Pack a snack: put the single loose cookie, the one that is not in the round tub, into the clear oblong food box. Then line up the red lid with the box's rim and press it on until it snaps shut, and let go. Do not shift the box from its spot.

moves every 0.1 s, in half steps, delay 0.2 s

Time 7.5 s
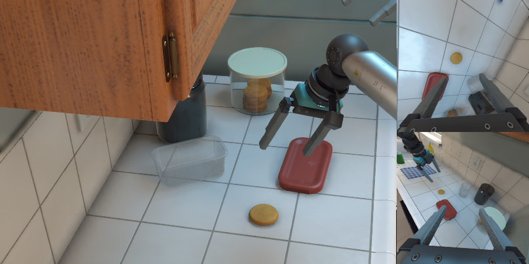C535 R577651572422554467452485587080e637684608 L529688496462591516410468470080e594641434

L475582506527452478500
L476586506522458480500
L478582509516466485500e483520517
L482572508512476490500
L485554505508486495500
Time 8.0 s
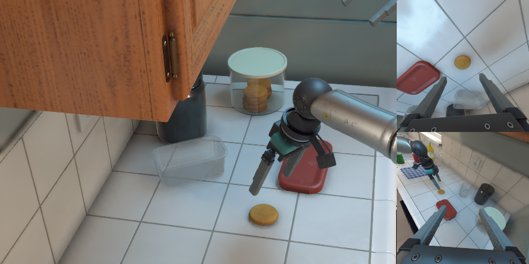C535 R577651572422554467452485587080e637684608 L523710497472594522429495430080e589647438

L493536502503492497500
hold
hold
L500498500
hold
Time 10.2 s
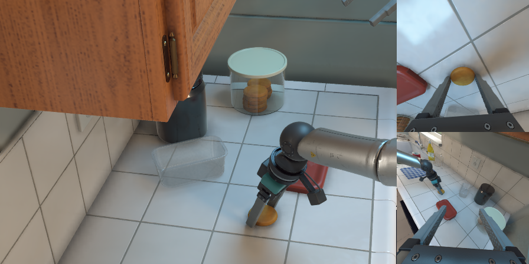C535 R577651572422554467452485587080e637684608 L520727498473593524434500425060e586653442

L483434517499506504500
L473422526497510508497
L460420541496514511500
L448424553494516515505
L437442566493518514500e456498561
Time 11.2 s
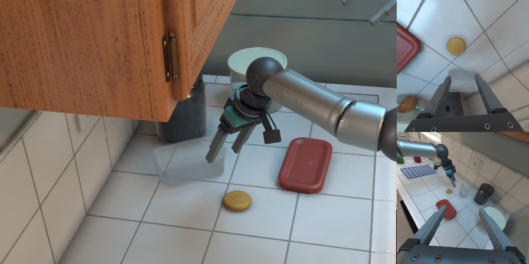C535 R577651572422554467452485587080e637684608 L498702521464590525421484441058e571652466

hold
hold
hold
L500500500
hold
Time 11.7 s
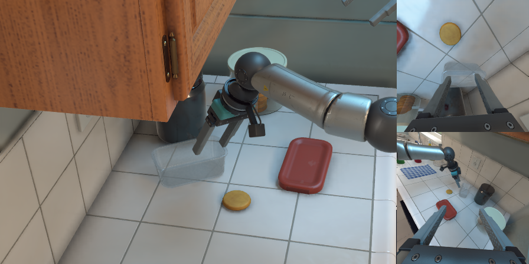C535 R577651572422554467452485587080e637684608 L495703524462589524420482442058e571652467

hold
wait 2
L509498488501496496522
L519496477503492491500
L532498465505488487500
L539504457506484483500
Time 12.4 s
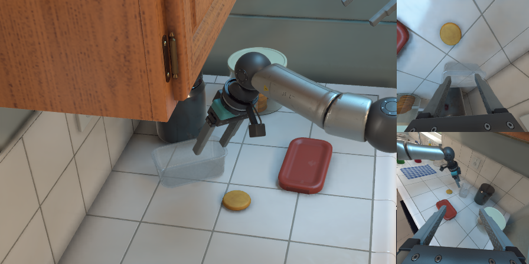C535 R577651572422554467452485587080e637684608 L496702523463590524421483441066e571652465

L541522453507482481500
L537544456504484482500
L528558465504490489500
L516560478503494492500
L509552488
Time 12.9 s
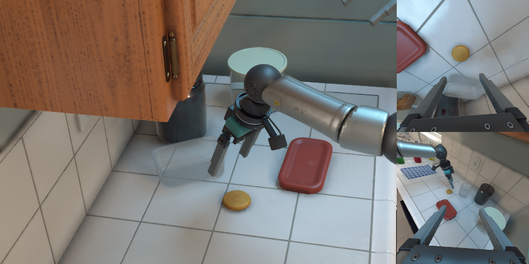C535 R577651572422554467452485587080e637684608 L506709512473593524429498429080e576654455

L504538495501498498500
L501520496
hold
hold
hold
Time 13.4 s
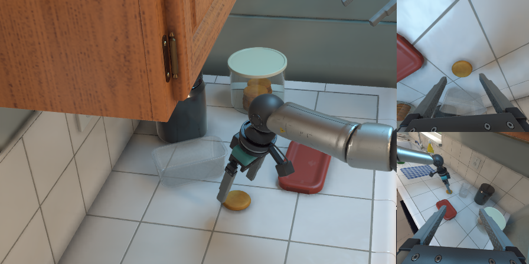C535 R577651572422554467452485587080e637684608 L508719509474593525431500428080e578656454

hold
L499514502500500500493
L499528504
L499534504
L499534504499500502500
L499530504
L497520503
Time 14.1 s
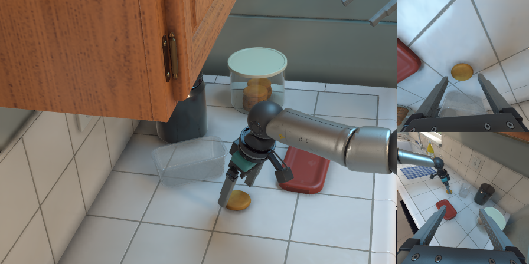C535 R577651572422554467452485587080e637684608 L508724509474593525431500428073e577659456

L497510501
L500506500500500500485
hold
hold
hold
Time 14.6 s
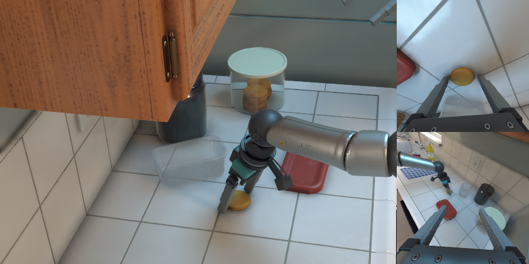C535 R577651572422554467452485587080e637684608 L507727510473593524431499428065e577660456

L503502503501500498497
L500484504
L499460504501502498500
L495430507499504502500
L492412510498506506500e493462495
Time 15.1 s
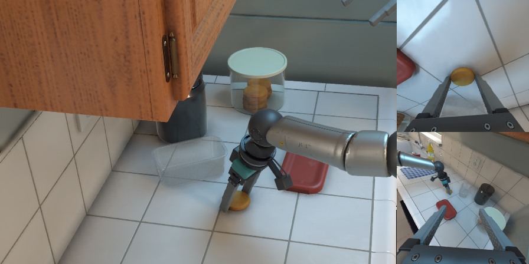C535 R577651572422554467452485587080e637684608 L507725510473593524431499428059e577659456

L479408522497510509500e485466512
L465416538495516513500
L446452561494518517500
L431484577493518519500
L427506582493518519500
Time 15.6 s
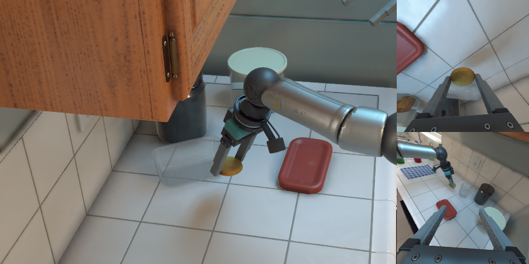C535 R577651572422554467452485587080e636684608 L501704517468592524424491435059e572652463

L431508577494518517500
L446508561495514513500
L463506542496508511500
L480504518
L494502504
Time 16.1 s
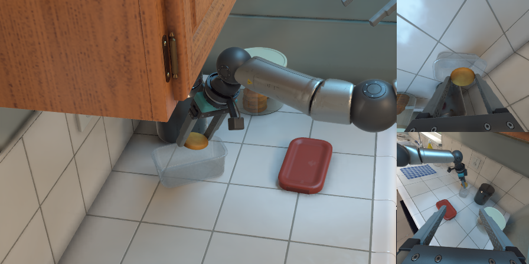C535 R577651572422554467452485587080e636684608 L484704535460588525418477448059e567652487

hold
hold
L500500500500502500500
hold
L500500500
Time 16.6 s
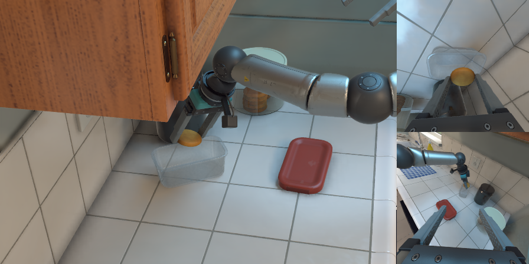C535 R577651572422554467452485587080e636684608 L483704537458587524418475449059e566652488

hold
L500504500
L499516497
L499532497500498500500
L498552499
L498564499
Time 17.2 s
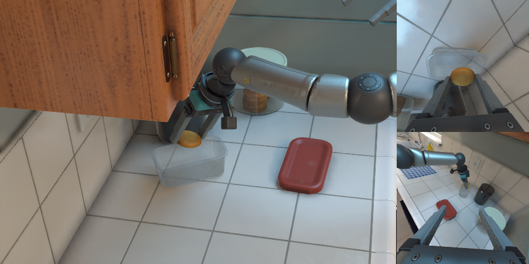C535 R577651572422554467452485587080e636684608 L483707536458588525417475449059e567654489

L500562500502500501500
L500552500
L500538500
L500524500500500500511
L500510500
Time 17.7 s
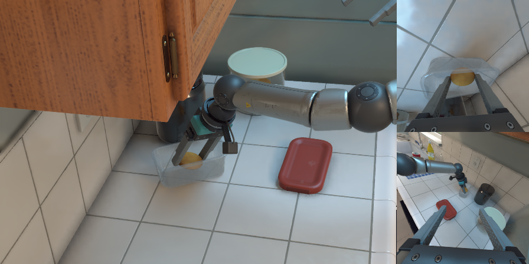C535 R577651572422554467452485587080e636684608 L483722536458587525418475449059e568660492

hold
hold
hold
hold
L500480500
L500456500
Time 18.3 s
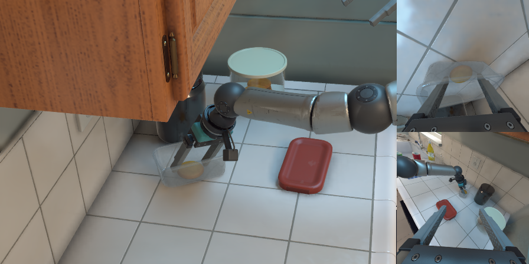C535 R577651572422554467452485587080e636684608 L483724536458587525418475449070e568661493

L500428500e489462477
L504414500498502499462e492456476
L522418498492508499500
L546434496483514500500
L569466493477518500500
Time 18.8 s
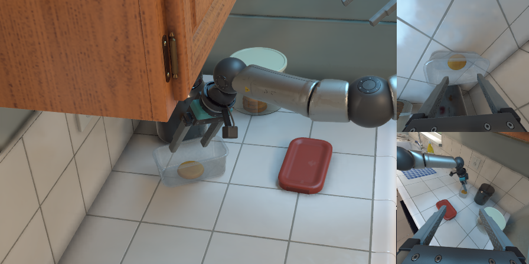C535 R577651572422554467452485587080e637684608 L486704536459588523416473453056e567653486

L582494492473522499500
L588508492469524497500
L588510492469524497500
L588510492471524498500
L586510491471524498500
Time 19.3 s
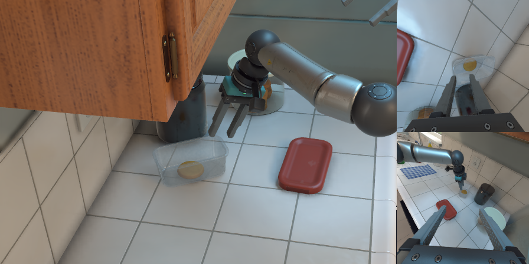C535 R577651572423554466452485587080e637684608 L506702535463592509409466476032e568651475

L588508492469526497500e501492492
L588508494469524497500e499488497
L590510493471524498500
L590518493471524498500
L590526493475520499500
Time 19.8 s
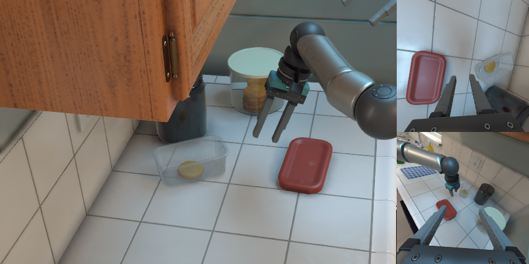C535 R577651572422554467452485587080e637684608 L529704533464593492407464506032e569649472

L587536496477516498500
L580544496482512498500
L572546495488510498500
L557538495492508499500
L539526497494504498500
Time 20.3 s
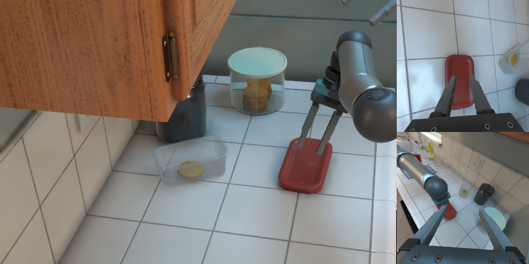C535 R577651572422554467452485587080e637684608 L552714531462591480409468526032e569655476

L521514501496502499500
hold
hold
hold
hold
L497518501
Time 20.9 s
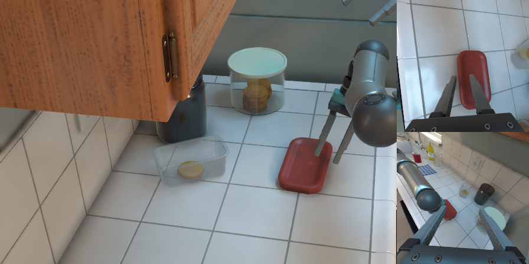C535 R577651572422554467452485587080e637684608 L557718531462590478410469529032e569657478

L497534501503500499500
L497536501
L498524499
L500514500
hold
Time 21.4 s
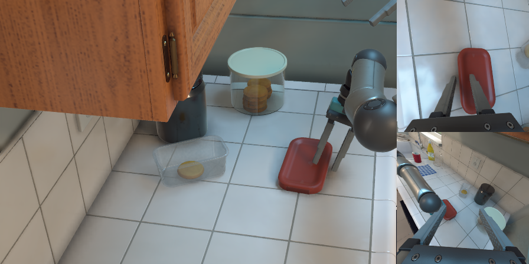C535 R577651572422554467452485587080e637684608 L556724531463590479409469529032e570660477

hold
L502506501498500499468
hold
L503506499
hold
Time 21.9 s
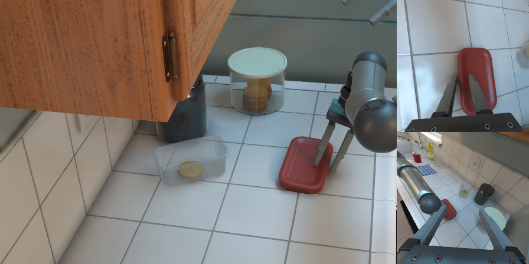C535 R577651572422554467452485587080e637684608 L557723531461590479410468529021e569660478

hold
hold
L499506497
L497490497
L491468497501502498500
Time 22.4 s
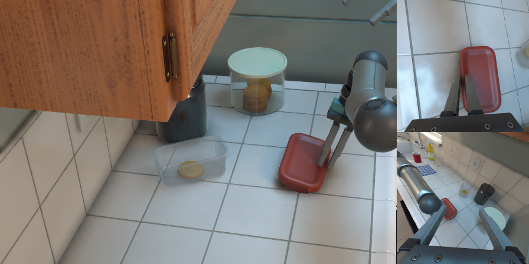C535 R577651572422554467452485587080e637684608 L557723532462590479410468529011e569660478

L474444497502508501500
L455432496501516503500
L432430494500526504500
L413434493500534506500e503454463
L405444493499538508500e507460458
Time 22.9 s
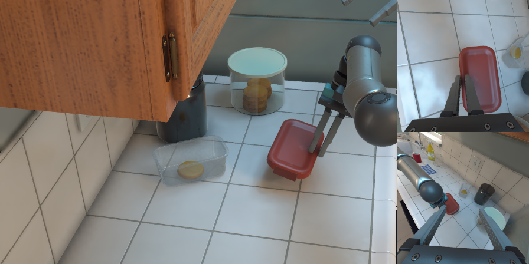C535 R577651572422554467452485587080e637684608 L545708530458590485415467542011e569652472

L405458493501540509500e510470461
L407474493501540509500
L407486493501540509500
L407494493501540509500
L410498495501540509500
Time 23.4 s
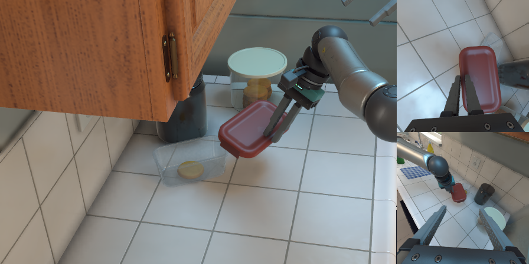C535 R577651572422554467452485587080e637684608 L519700528450587502438462569011e571645463

L410500495501540509500
L410502495501538509500
L410506495502536507500
L414512496502530507500
L431516496500522504500
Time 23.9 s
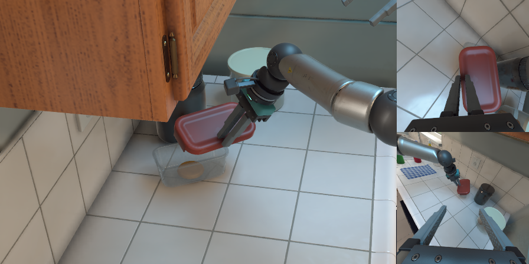C535 R577651572422554467452485587080e637684608 L495700526449583520467459585011e571646463

L454518498499512502500
L477510500
hold
hold
L502502501
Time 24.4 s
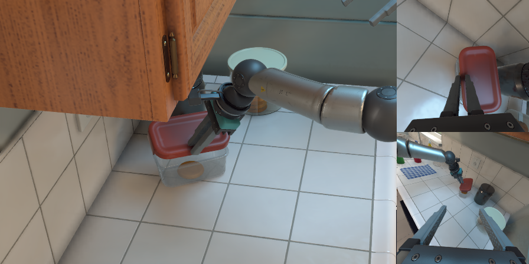C535 R577651572422554467452485587080e637684608 L486703525449583524475459588011e569648469

hold
hold
hold
L505514498488504493500
L510526495476506489500
L508526496474504488500
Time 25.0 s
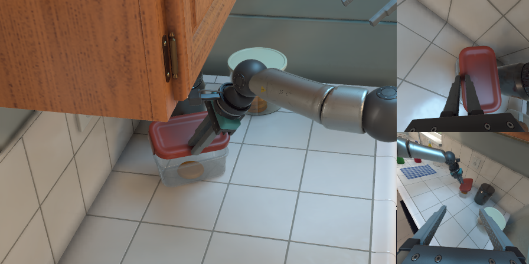C535 R577651572422554467452485587080e637684608 L487704525451584522475462589011e569648470

L503520497480500491500
L497514497
L491510497
L491506497500500500500
L490502498
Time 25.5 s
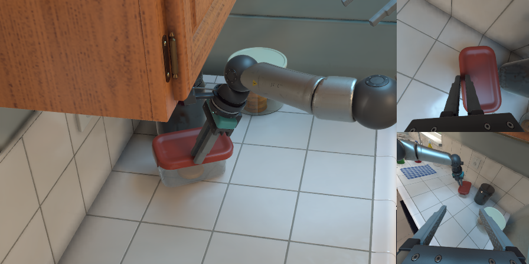C535 R577651572422554467452485587080e637684608 L487709524457590510474477594011e567648478

L494502500501500496500
L497506503503500492500
L497506508503500492500
L496504511
L498502512
